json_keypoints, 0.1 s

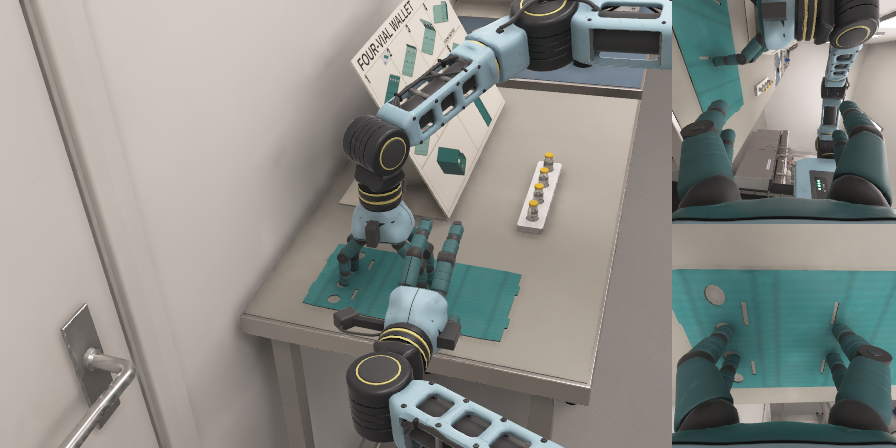R 549 -162 14, -3 1 -100, -97 25 3, 102, tips 19 -60 131, 19 58 131, -19 58 131, -19 -61 130. L 474 -6 141, -26 -96 -9, -2 -8 100, 112, tips 19 66 131, 19 -66 131, -19 -66 131, -19 66 131. Base. Camera 471 761 765, 13 -81 -57, -99 -10 -8
{"right": {"points": [552.5, -162.7, 133.7, 608.5, -177.1, 12.1, 490.2, -146.0, 15.4], "thumb": [18.6, -60.1, 130.6], "index": [18.6, 58.5, 131.3], "middle": [-18.6, 58.4, 131.3], "ring": [-18.6, -60.7, 130.5]}, "left": {"points": [504.9, 109.3, 151.9, 472.5, -11.8, 206.9, 475.7, -0.6, 75.7], "thumb": [18.6, 66.0, 131.1], "index": [18.6, -66.1, 131.0], "middle": [-18.6, -66.1, 131.0], "ring": [-18.6, 66.1, 131.0]}, "base": [0.0, 0.0, 0.000]}

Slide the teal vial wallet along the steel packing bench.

{"right": {"points": [504.0, -150.5, 132.0, 556.0, -163.9, 9.4, 441.4, -133.8, 14.9], "thumb": [18.6, -56.8, 131.4], "middle": [-18.6, 58.5, 131.3], "ring": [-18.6, -56.4, 131.4]}, "left": {"points": [504.7, 109.6, 151.3, 472.2, -11.5, 206.3, 475.4, -0.3, 75.1], "thumb": [18.6, 66.1, 131.0]}, "base": [0.0, -0.1, 0.000]}
